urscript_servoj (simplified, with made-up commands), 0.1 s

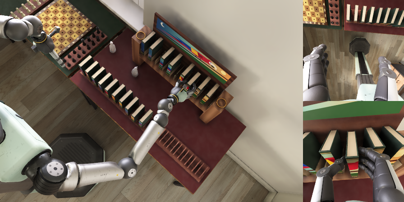R joints 45 36 -30 72 -19 -33 142, 861 -368 298, 92 -3 -40, -3 -100 2, 23, tips 0 -22 144, 23 19 147, 0 18 147, -23 18 146. L joints 154 34 -123 114 -78 49 -109, 434 189 507, 0 0 -100, 0 -100 0, 126, tips 0 76 145, 23 -74 147, 0 -74 147, -23 -74 147. Torso joints 819. Base. Camera 302 -487 1552, 26 16 -95, 67 -74 6
right: servoj([0.7831, 0.6261, -0.5194, 1.2520, -0.3239, -0.5824, 2.4857])
right: rq_move(208)
right: set_thumb([0.000, -0.022, 0.144])
right: set_index([0.023, 0.019, 0.147])
right: set_middle([0.000, 0.018, 0.147])
right: set_ring([-0.023, 0.018, 0.146])
left: servoj([2.6798, 0.5881, -2.1392, 1.9941, -1.3528, 0.8501, -1.9084])
left: rq_move(0)
left: set_thumb([0.000, 0.076, 0.145])
left: set_index([0.023, -0.074, 0.147])
left: set_middle([0.000, -0.074, 0.147])
left: set_ring([-0.023, -0.074, 0.147])
set_torso([0.819])
set_base([0.000, 0.000, 0.0000])

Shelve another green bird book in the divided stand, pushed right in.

right: rq_move(207)
right: set_thumb([0.000, -0.023, 0.144])
right: set_index([0.023, 0.018, 0.146])
right: set_middle([0.000, 0.019, 0.147])
right: set_ring([-0.023, 0.019, 0.146])
left: servoj([2.6796, 0.5877, -2.1395, 1.9931, -1.3530, 0.8503, -1.9093])
set_base([0.000, 0.000, -0.0001])
